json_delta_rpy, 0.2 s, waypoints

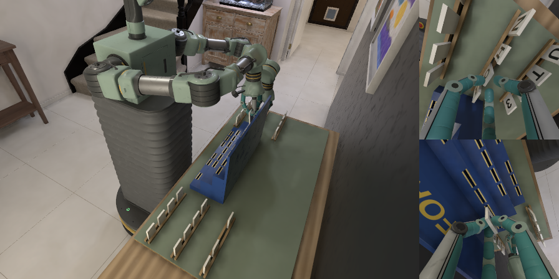R 489 133 218, 14 0 -99, -50 87 -7, 2, tips 0 -7 146, 11 7 148, -6 3 146. L 492 330 89, 5 0 -100, 50 86 3, 19, tips 0 18 146, 15 -9 146, -16 -9 146. Base. Camera 704 -700 804, -33 67 -67, 88 48 4

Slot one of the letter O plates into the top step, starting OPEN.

{"right": {"position": {"x": 1.4, "y": 2.2, "z": -3.4}, "grip": 0.00, "thumb": {"thumb_x": 0.0, "thumb_y": 11.2, "thumb_z": -6.2}, "index": {"index_x": -20.0, "index_y": -15.0, "index_z": -15.0}, "middle": {"middle_x": 15.0, "middle_y": -0.3, "middle_z": -7.2}}, "left": {"position": {"x": 1.2, "y": 0.5, "z": -6.3}, "rotation": {"roll": 0.1, "pitch": 0.0, "yaw": 0.0}, "thumb": {"thumb_x": 0.0, "thumb_y": -0.1, "thumb_z": 0.0}, "index": {"index_x": 0.2, "index_y": -0.3, "index_z": 0.1}, "middle": {"middle_x": -0.3, "middle_y": -0.1, "middle_z": 0.1}}, "base": {"forward": 0.1, "left": -0.1, "turn_left": 0.0}}
